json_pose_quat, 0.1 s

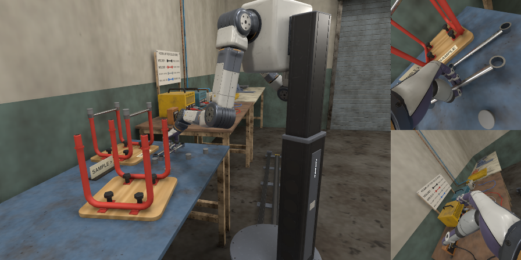R 570 -232 1261, 85 46 -25, 49 -86 11, 96, tips 15 -12 123, 21 106 124, 4 106 125, -13 107 122, -28 104 102. L 483 264 772, 0 0 -100, -90 -43 0, 10, tips 15 -34 124, 23 -59 126, 7 -59 125, -9 -40 59, -21 -39 54. Base. Camera -559 958 1201, 74 -62 -25, -65 -76 -4
{"right": {"position": [0.570, -0.232, 1.261], "rotation": [0.116, -0.753, -0.236, -0.603], "gripper": 0.096, "thumb": [0.015, -0.012, 0.123], "index": [0.021, 0.106, 0.124], "middle": [0.004, 0.106, 0.125], "ring": [-0.013, 0.107, 0.122], "little": [-0.028, 0.104, 0.102]}, "left": {"position": [0.483, 0.264, 0.772], "rotation": [0.001, 0.847, -0.532, 0.001], "gripper": 0.010, "thumb": [0.015, -0.034, 0.124], "index": [0.023, -0.059, 0.126], "middle": [0.007, -0.059, 0.125], "ring": [-0.009, -0.040, 0.059], "little": [-0.021, -0.039, 0.054]}, "base": [0.000, 0.000, 0.000]}

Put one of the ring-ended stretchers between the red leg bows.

{"right": {"position": [0.570, -0.232, 1.260]}, "left": {"position": [0.483, 0.264, 0.781], "rotation": [0.002, 0.847, -0.532, 0.000], "gripper": 0.000, "thumb": [0.017, -0.052, 0.118], "index": [0.022, -0.048, 0.122], "middle": [0.006, -0.051, 0.121], "ring": [-0.010, -0.040, 0.058], "little": [-0.021, -0.040, 0.053]}}
